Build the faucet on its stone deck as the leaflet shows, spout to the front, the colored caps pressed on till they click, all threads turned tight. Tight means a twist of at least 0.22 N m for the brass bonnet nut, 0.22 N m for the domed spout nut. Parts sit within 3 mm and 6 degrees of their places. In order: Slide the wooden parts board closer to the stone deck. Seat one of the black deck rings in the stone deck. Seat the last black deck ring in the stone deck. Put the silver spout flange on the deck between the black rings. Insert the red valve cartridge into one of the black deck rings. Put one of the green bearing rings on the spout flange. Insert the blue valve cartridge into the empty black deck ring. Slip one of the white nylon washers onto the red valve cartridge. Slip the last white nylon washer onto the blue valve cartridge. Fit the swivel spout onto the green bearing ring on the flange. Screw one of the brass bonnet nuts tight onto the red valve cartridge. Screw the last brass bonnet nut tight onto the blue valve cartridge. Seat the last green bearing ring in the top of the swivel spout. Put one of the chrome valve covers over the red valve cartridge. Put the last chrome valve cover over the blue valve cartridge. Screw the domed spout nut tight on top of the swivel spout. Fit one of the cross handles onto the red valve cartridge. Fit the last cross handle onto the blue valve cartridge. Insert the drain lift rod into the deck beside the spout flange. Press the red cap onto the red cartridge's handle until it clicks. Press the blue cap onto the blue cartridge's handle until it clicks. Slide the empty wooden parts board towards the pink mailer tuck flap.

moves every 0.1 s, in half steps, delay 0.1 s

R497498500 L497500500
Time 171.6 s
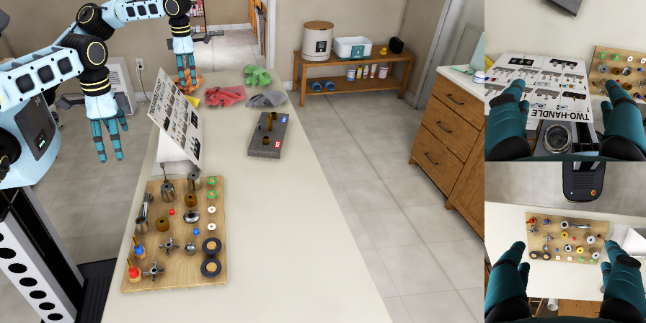C537 R413606415500600500481500598112t519434631i519566631m481566631r481434631e374558349 L445604512500600500519500402112t519566631i519434631m481434631r481566631e371563529

R497494500 L497494500
R497480500e501482502 L497480500e503484497
R497464500e503464503 L496464501e502466499
R497454500e504452502 L496454501e503454500
R496460501e504458502 L496460501e503462500
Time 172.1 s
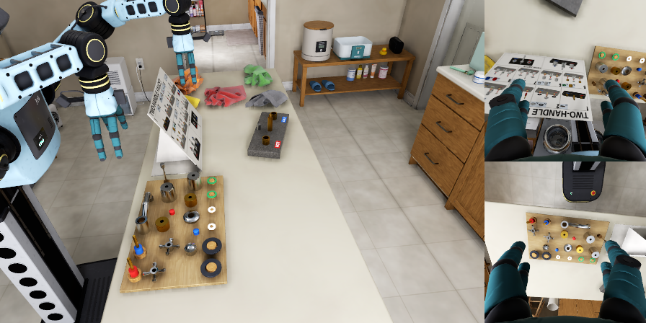C537 R413603415500600500481500598112t519434631i519566631m481566631r481434631e373556349 L445602512500600500519500402112t519566631i519434631m481434631r481566631e371561529

Le503478497
R498490501
hold
hold
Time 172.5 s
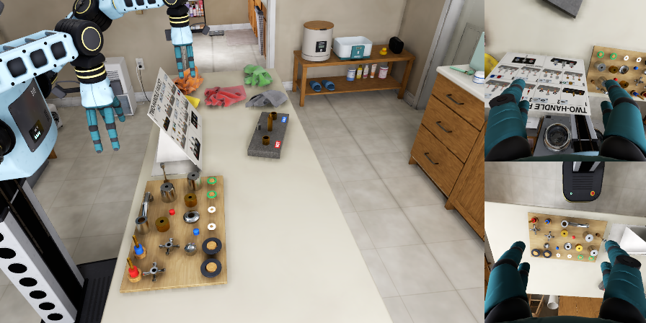C537 R412599415500600500481500598112t519434631i519566631m481566631r481434631e374551349 L444597512500600500519500402112t519566631i519434631m481434631r481566631e371556529

hold
hold
hold
B499497501
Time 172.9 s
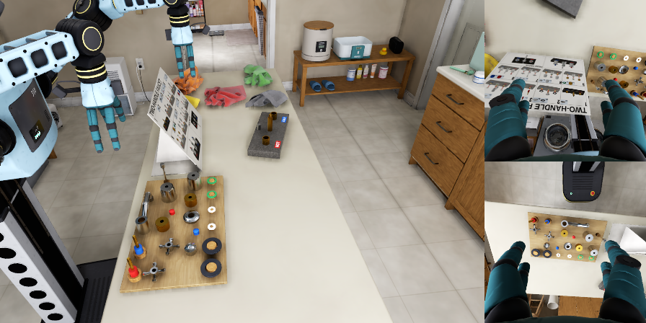C537 R413599415500600500481500598112t519434631i519566631m481566631r481434631e374551349 L445597512500600500519500402112t519566631i519434631m481434631r481566631e371556529

B496493503
B494488506
B491483508
B489479509
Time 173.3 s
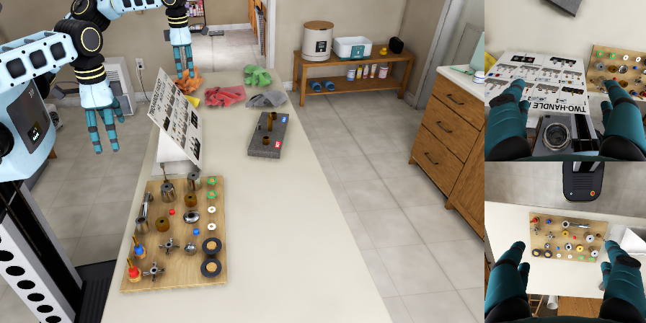C537 R412599413500600500480500598112t519434631i519566631m481566631r481434631e374551347 L443597511500600500520500402112t519566631i519434631m481434631r481566631e369556527

B487475511
B485470513
B483466515
B481462517
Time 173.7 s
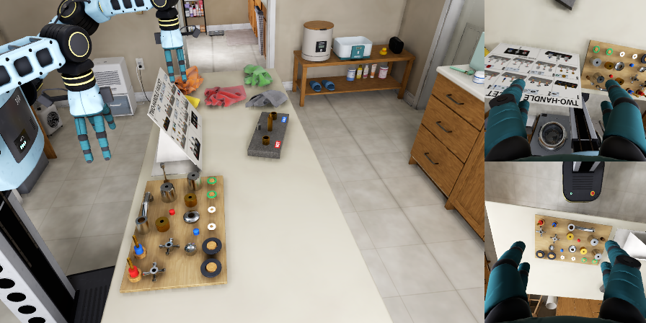C537 R410599404500600500476500597112t519434631i519566631m481566631r481434631e374551338 L437597503500600500524500403112t519566631i519434631m481434631r481566631e364556518

B479458519
B477454521
B476451522
B474448523
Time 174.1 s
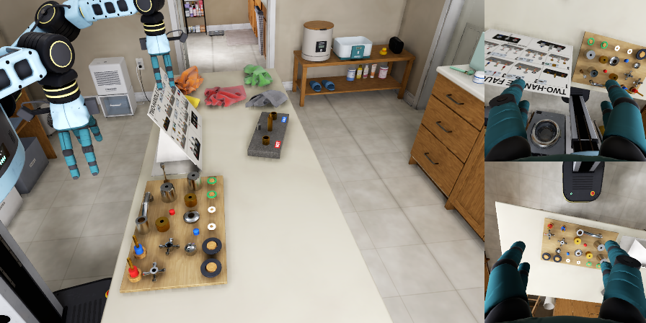C537 R407599390500600500471500596112t519434631i519566631m481566631r481434631e374551323 L428597490500600500529500404112t519566631i519434631m481434631r481566631e355556502

B473444524
B471441526
B470439527
B469437528
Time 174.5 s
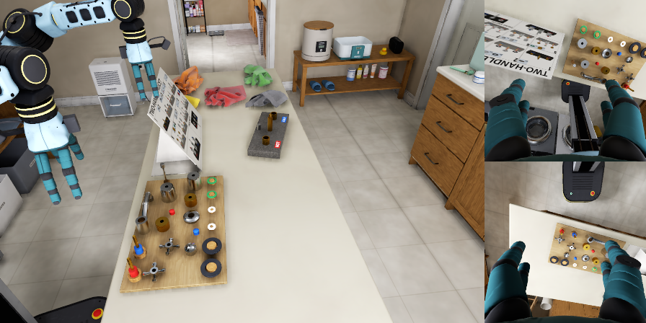C537 R404599371500600500464500593112t519434631i519566631m481566631r481434631e377551303 L419597473500600500536500407112t519566631i519434631m481434631r481566631e345556480

B468435529
B467433530
B467432530
B467431530
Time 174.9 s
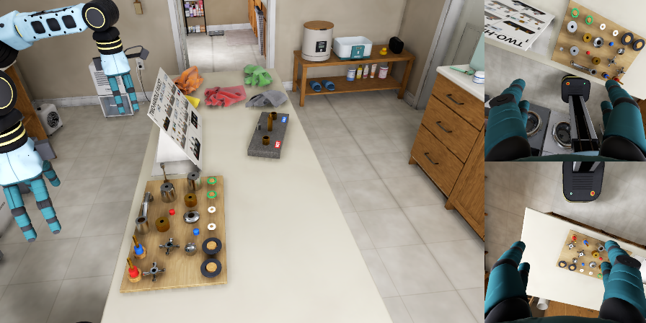C537 R403599353500600500457500590112t519434631i519566631m481566631r481434631e381551279 L410597455500600500543500410112t519566631i519434631m481434631r481566631e334556453

B466430531
B466429531
B466429531
B466430531
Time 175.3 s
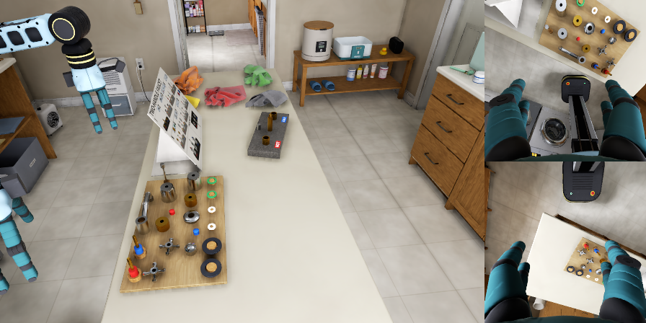C537 R403599329500600500449500586112t519434631i519566631m481566631r481434631e388551254 L401597432500600500551500414112t519566631i519434631m481434631r481566631e326556423

B466430531
B466431531
B467432530
L497500500 B468434530
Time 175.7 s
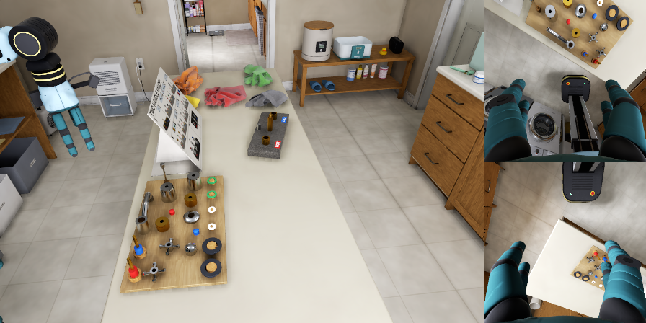C537 R406599303500600500441500581112t519434631i519566631m481566631r481434631e397551230 L393597405500600500559500419112t519566631i519434631m481434631r481566631e320556393

B468435529
B469437528
B470440526
B472443525
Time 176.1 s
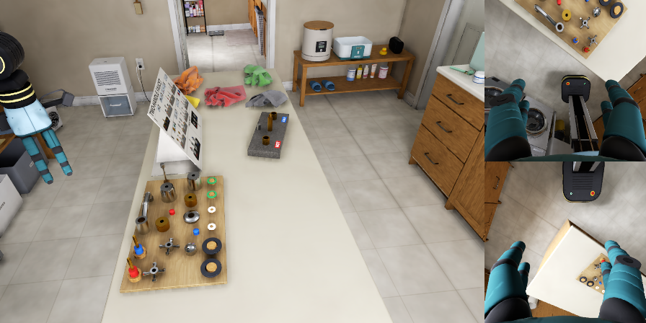C537 R410599282500600500434500575112t519434631i519566631m481566631r481434631e407551209 L389597383500600500566500425112t519566631i519434631m481434631r481566631e317556364

B473445524
B474448524
B476451522
B478455520
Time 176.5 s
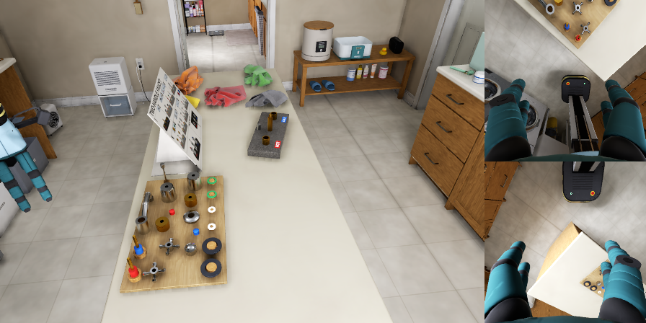C537 R415599265500600500429500571112t519434631i519566631m481566631r481434631e418551191 L387597364500600500571500429112t519566631i519434631m481434631r481566631e316556340

B480459518
B481463517
B483467515
B485471513
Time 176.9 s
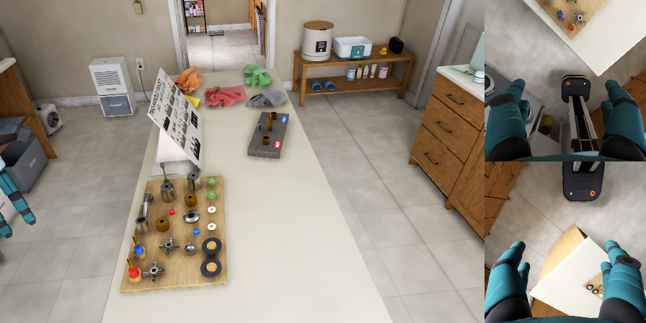C537 R419599252500600500426500567112t519434631i519566631m481566631r481434631e426551178 L386597349500600500574500433112t519566631i519434631m481434631r481566631e317556321

B488475511
B490480509
B492485507
B494489505
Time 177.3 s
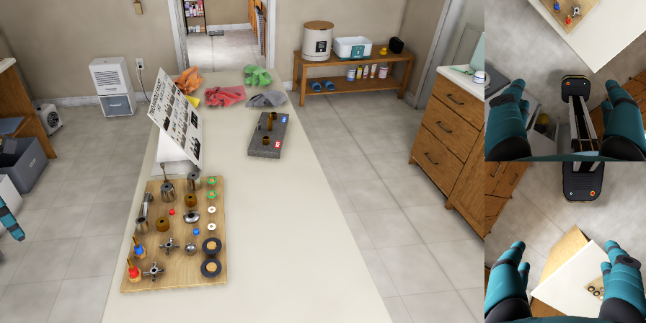C537 R422599245500600500424500565112t519434631i519566631m481566631r481434631e432551170 L386597341500600500576500435112t519566631i519434631m481434631r481566631e318556310

B497493503
hold
B500498501
B501495502
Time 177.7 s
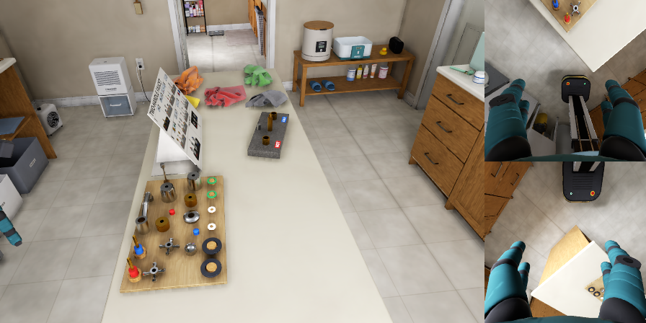C537 R423599243500600500423500564112t519434631i519566631m481566631r481434631e434550168 L386597339500600500577500436112t519566631i519434631m481434631r481566631e318556306

B502491503
B503488505
B504485506
B505482508
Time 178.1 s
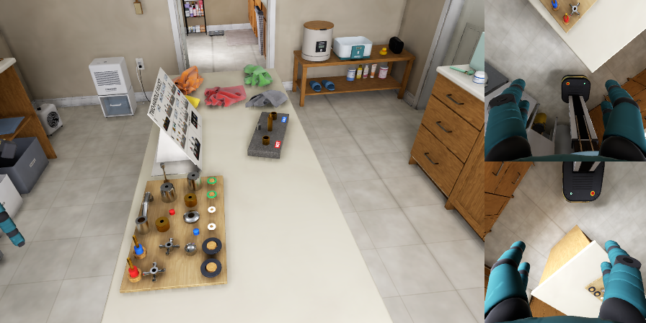C537 R425599243500600500423500563112t519434631i519566631m481566631r481434631e437551168 L388597339500600500577500437112t519566631i519434631m481434631r481566631e320556305

B505479509
B506476510
B507473511
B508470512
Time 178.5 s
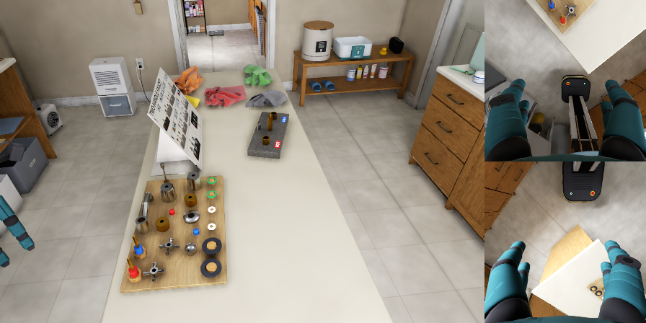C537 R433599242500600500421500561112t519434631i519566631m481566631r481434631e446551167 L393597336500600500579500439112t519566631i519434631m481434631r481566631e326556301

B508467514
B509464515
B510461516
B511458517
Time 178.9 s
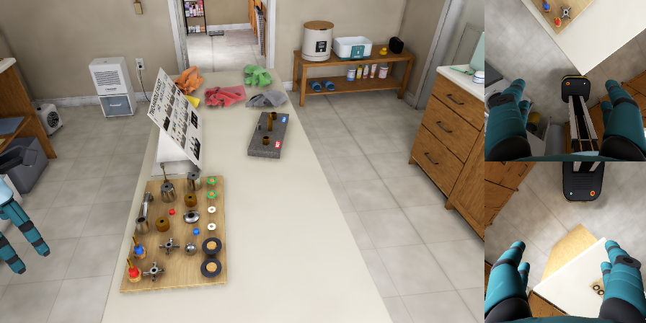C537 R443599240500600500419500558112t519434631i519566631m481566631r481434631e460551165 L400597333500600500581500442112t519566631i519434631m481434631r481566631e334556295

B512456518
B513454519
B513451520
B513448522
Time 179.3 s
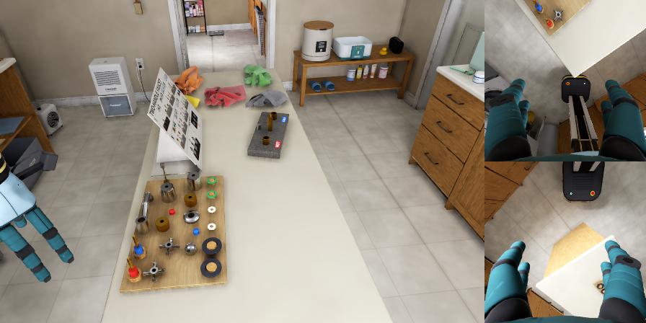C537 R460599238500600500415500553112t519434631i519566631m481566631r481434631e479551165 L412597328500600500585500447112t519566631i519434631m481434631r481566631e347556287

B514446523
B515445523
B516443524
B516440525
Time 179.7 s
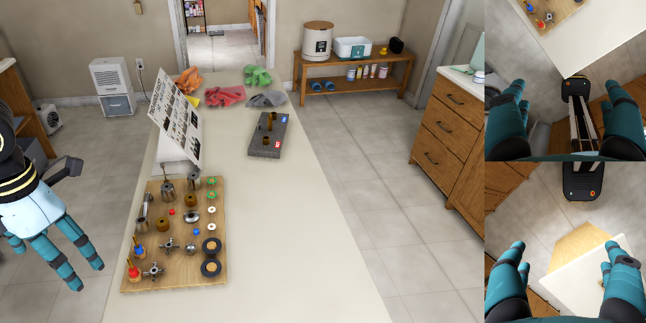C537 R479599237500600500412500548112t519434631i519566631m481566631r481434631e502551165 L425597323500600500588500452112t519566631i519434631m481434631r481566631e362556279

B517438526
B517437526
B518435527
B518434527
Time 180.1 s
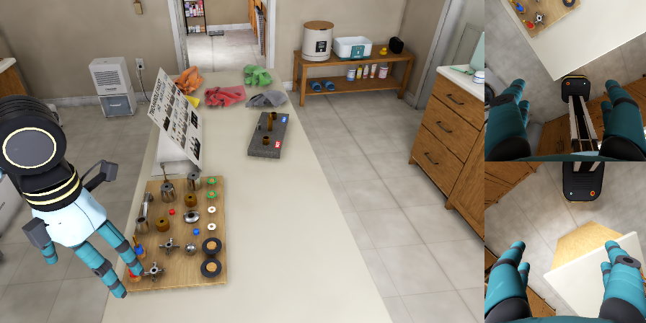C537 R498599237500600500409500542112t519434631i519566631m481566631r481434631e528551167 L438597320500600500591500458112t519566631i519434631m481434631r481566631e381556271

B518432528
B519431529
B519430530
B519430529
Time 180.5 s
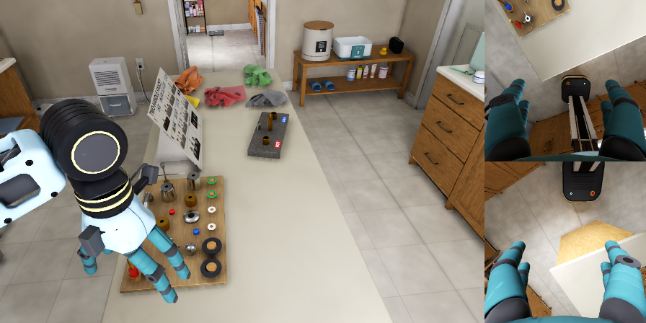C537 R525599240500600500406500533112t519434631i519566631m481566631r481434631e558551172 L457597317500600500594500467112t519566631i519434631m481434631r481566631e402556263

B519429529
B520428530
B521427531
B521426531
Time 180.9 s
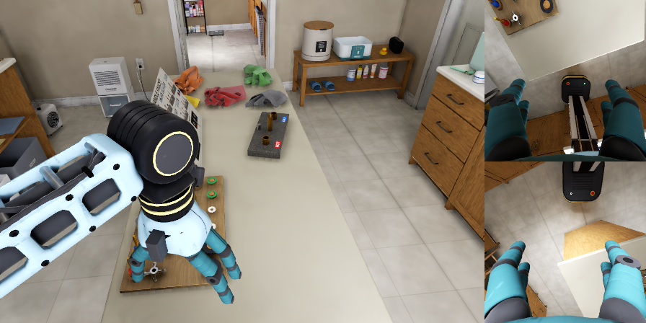C537 R546599244500600500403500526112t519434631i519566631m481566631r481434631e588551180 L473597315500600500597500474112t519566631i519434631m481434631r481566631e425556257

B520426531
B520426531
B520427530
B520427530
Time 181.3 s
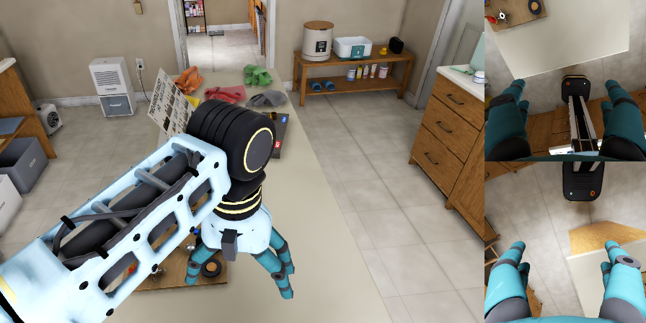C537 R574599251500600500401500516112t519434631i519566631m481566631r481434631e618551191 L494597315500600500599500484112t519566631i519434631m481434631r481566631e449556253

B520427530
B520427531
B520428530
B520429530
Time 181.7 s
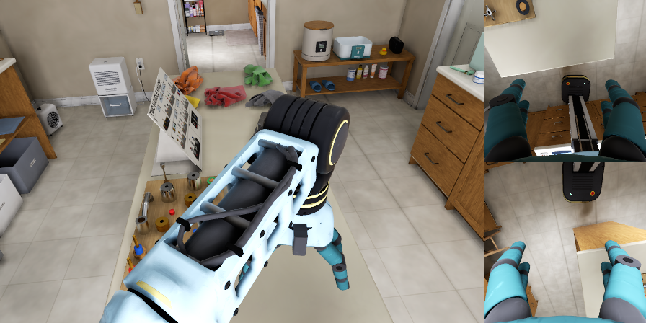C537 R598599260500600500400500507112t519434631i519566631m481566631r481434631e647551204 L513597317500600500600500493112t519566631i519434631m481434631r481566631e473556251

B519429529
B519430529
B519431529
B519433528
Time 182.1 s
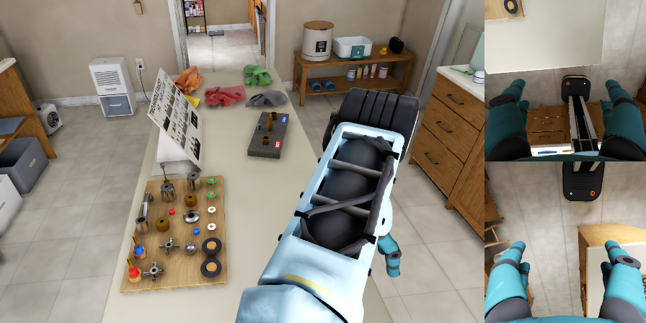C537 R620599271500600500400500499112t519434631i519566631m481566631r481434631e674551219 L530597320500600500600500501112t519566631i519434631m481434631r481566631e497556251

B518434528
B517436527
B517437526
B516439525
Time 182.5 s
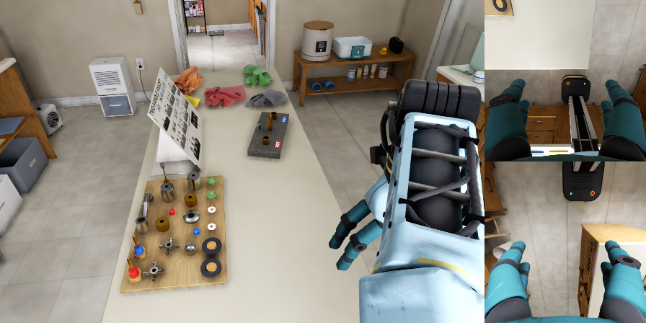C537 R640599283500600500400500491112t519434631i519566631m481566631r481434631e698551235 L546597325500600500600500509112t519566631i519434631m481434631r481566631e519556253

B516441525
B515443524
B515444523
B514446522
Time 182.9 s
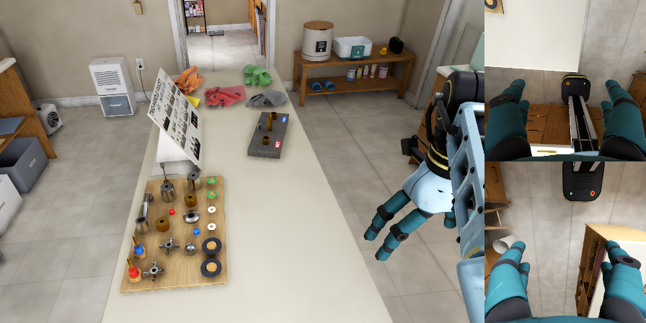C537 R657599294500600500401500484112t519434631i519566631m481566631r481434631e719551251 L561597329500600500599500516112t519566631i519434631m481434631r481566631e538556256

B514449521
B513452520
B512454519
B511457518
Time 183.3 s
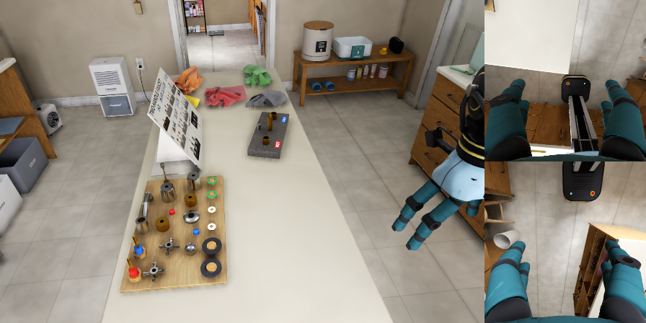C537 R669599304500600500402500479112t519434631i519566631m481566631r481434631e735551267 L571597334500600500598500521112t519566631i519434631m481434631r481566631e555556260

B511459517
B510462516
B509464515
B509468514
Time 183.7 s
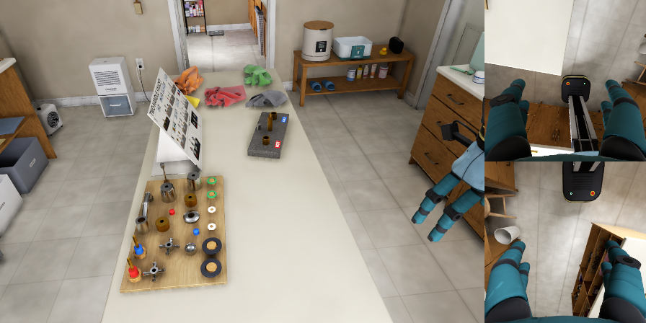C537 R680599314500600500404500474112t519434631i519566631m481566631r481434631e748551279 L581597339500600500596500526112t519566631i519434631m481434631r481566631e568556264

B508470512
B507473511
B506476510
B505480509
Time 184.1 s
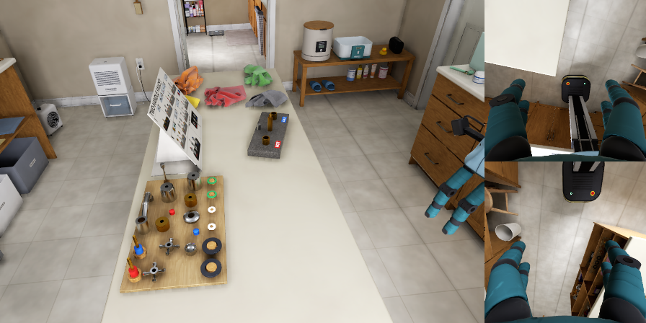C537 R688599322500600500405500470112t519434631i519566631m481566631r481434631e757551289 L588597343500600500595500530112t519566631i519434631m481434631r481566631e578556267

B504483507
B504486506
B503489505
B502492503
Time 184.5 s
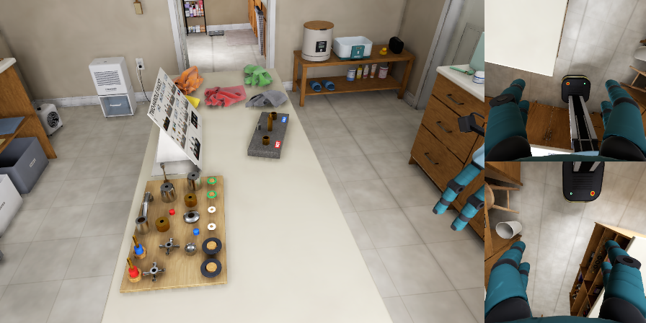C537 R692599326500600500405500468112t519434631i519566631m481566631r481434631e762551295 L591597345500600500595500532112t519566631i519434631m481434631r481566631e583556269

B501495502
hold
B503498501
B506496503
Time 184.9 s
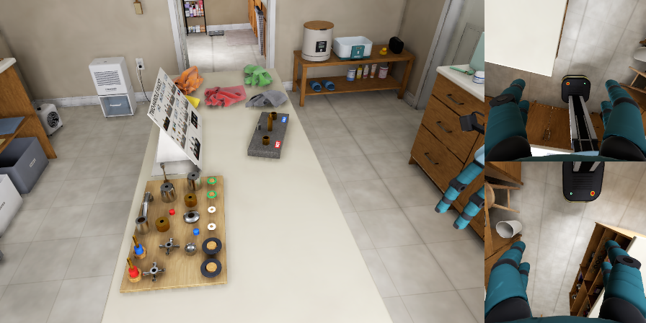C537 R693599327500600500405500467112t519434631i519566631m481566631r481434631e763551297 L593597345500600500595500533112t519566631i519434631m481434631r481566631e585556270

B511492506
B515489508
B520485510
B524482512
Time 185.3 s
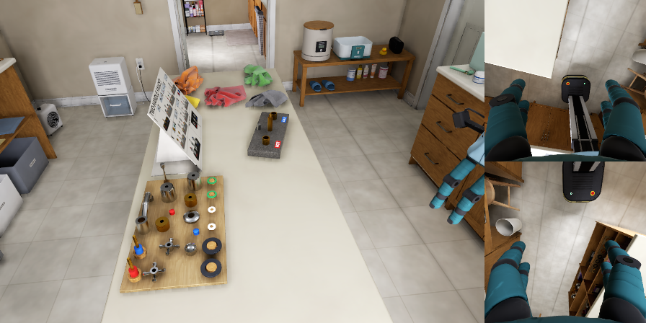C537 R693599333500600500406500466112t519434631i519566631m481566631r481434631e763551303 L591597349500600500594500534112t519566631i519434631m481434631r481566631e586557274

B528480515
B532478517
B536475519
B540472520
